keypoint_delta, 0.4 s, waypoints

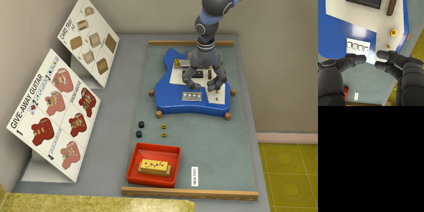R 132 811 991, 1 100 0, 100 -1 4, 22, tips 0 -23 159, 15 22 160, -15 20 160. Base. Camera 911, -3 67 74, 100 5 0

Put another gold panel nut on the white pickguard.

R390500385494501504503501496t500500501i500500500m500501500 B500500500
